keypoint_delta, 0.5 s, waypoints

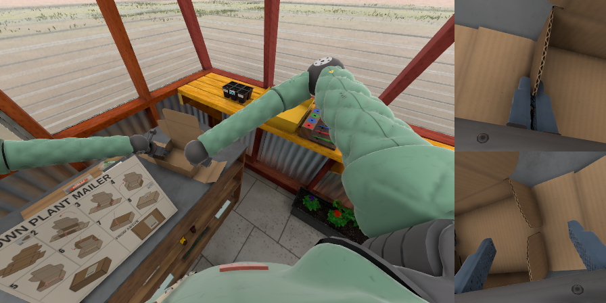R -131 581 475, -11 85 52, 86 34 -37, 85. L -351 653 591, 22 82 53, 92 0 -39, 3. Base. Head -13 47. Camera 1476, 0 74 67, 100 0 0

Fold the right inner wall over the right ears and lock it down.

R454548532562520492508477517 L500504500495499502503499498 B500500500
